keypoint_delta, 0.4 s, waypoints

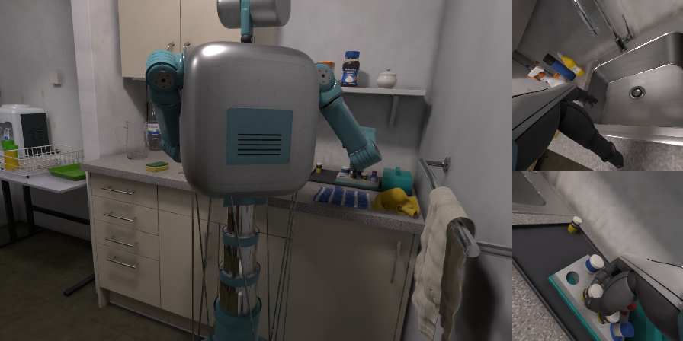R 480 353 1434, 0 100 0, 17 0 99, 22, tips 15 28 124, 21 65 125, 4 64 126. L -98 270 1378, 0 100 0, 26 0 -96, 96, tips 15 12 123, 21 -106 124, 4 -106 125. Base. Camera 706, 1 25 97, 100 -5 0

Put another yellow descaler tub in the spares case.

R500500501499501492501501505t500497500i500504500m500504500 L500500500 B500500500
